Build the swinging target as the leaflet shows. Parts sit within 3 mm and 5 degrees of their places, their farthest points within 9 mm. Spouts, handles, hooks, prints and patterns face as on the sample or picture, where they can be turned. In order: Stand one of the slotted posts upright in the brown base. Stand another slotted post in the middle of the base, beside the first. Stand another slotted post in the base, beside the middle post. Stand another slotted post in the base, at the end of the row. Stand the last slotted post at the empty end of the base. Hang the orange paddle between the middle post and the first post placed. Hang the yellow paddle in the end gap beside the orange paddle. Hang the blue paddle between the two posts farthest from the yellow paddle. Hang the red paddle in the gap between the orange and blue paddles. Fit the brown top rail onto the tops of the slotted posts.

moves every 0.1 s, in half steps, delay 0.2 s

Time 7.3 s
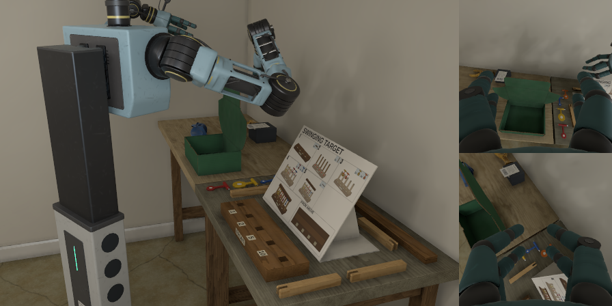C519 R542563638522575563597491477031t519477631i519524631m481524631r481477631e544559538 L463525678586541532538491408112t519566631i519434631m481434631r481566631e361554655

B528437539
B527440538
B524444535
B522448532
B519454528
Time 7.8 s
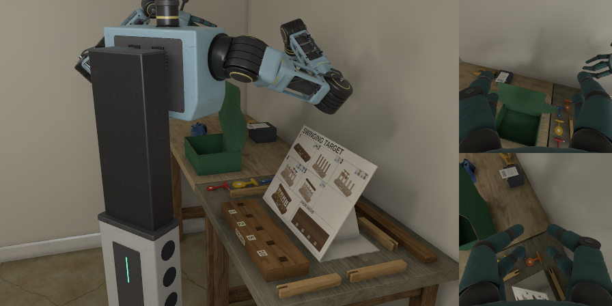C519 R563563645512575565599491491031t519477631i519524631m481524631r481477631e579559546 L480525673580541544551491414112t519566631i519434631m481434631r481566631e381554636

B517460524
L494500499 B513468520
B510476515
B506484510
B503492504
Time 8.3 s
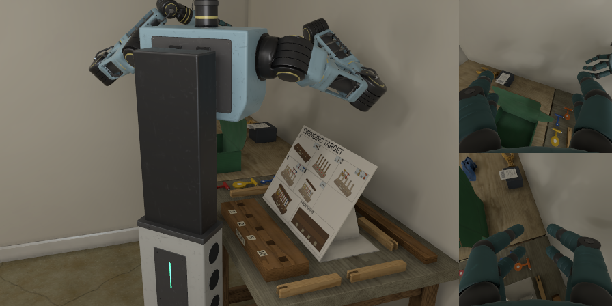C519 R577563650506575566600492501031t519477631i519524631m481524631r481477631e599559553 L491525671576541551559491419112t519566631i519434631m481434631r481566631e394554626

hold
hold
hold
hold
hold
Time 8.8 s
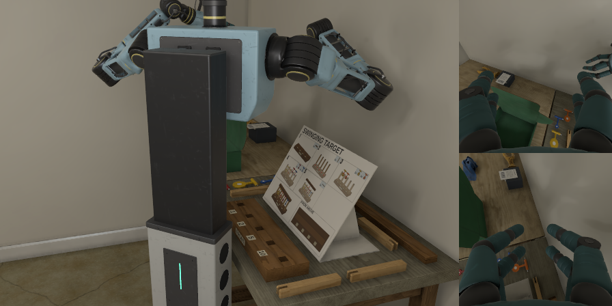C519 R577563651505575566600491502031t519477631i519524631m481524631r481477631e601559553 L491525671575541552560491420112t519566631i519434631m481434631r481566631e396554625

hold
hold
hold
hold
hold
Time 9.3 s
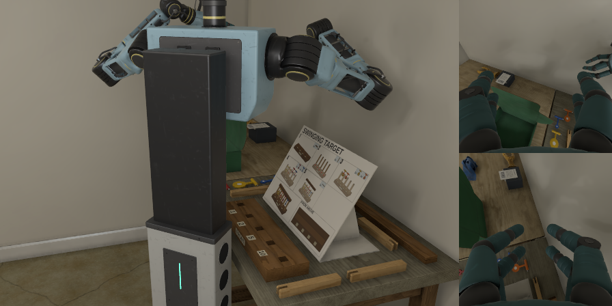C519 R578563651505575566600491502031t519477631i519524631m481524631r481477631e601559553 L491525671575541552560491420112t519566631i519434631m481434631r481566631e396554625

hold
R497522507494496499500
R493548516487494496500
R487582517478490494500
R484608513472488491500
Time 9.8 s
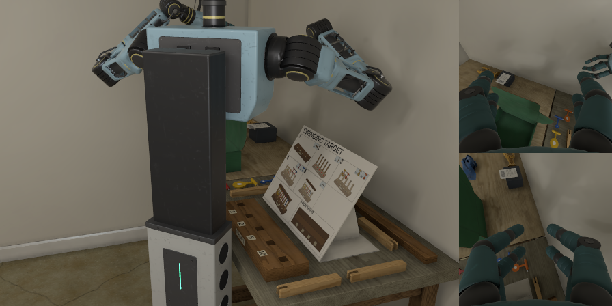C519 R577566652505577564600491503031t519477631i519524631m481524631r481477631e600559554 L491525671575541552560491420112t519566631i519434631m481434631r481566631e396554625

R487628498465486491500
R495638483462484491500
R505638462462486493500e491522494
R516634446462486495500
R525628430465488497500
